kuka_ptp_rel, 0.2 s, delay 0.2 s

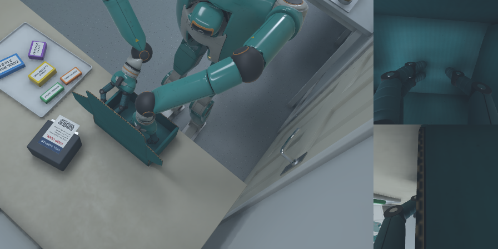R joints 113 33 -125 107 30 -58 43, 563 -66 879, 76 4 -65, -3 100 2, 21, tips 0 -20 145, 12 18 147, -12 18 147. L joints 113 31 -123 69 -53 55 135, 555 90 870, 1 -1 -100, -3 100 -1, 35, tips 0 26 146, 12 -25 147, -12 -26 147. Torso joints 474. Base. Camera 936 354 1963, -43 -14 -89, -61 77 17

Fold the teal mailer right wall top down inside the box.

R: PTP_REL {A1 2.27, A2 1.44, A3 0.48, A4 0.79, A5 3.67, A6 2.45, A7 -2.65}
R: GRIP(20.5)
L: PTP_REL {A1 1.06, A2 0.73, A3 0.13, A4 1.06, A5 0.21, A6 0.55, A7 0.25}
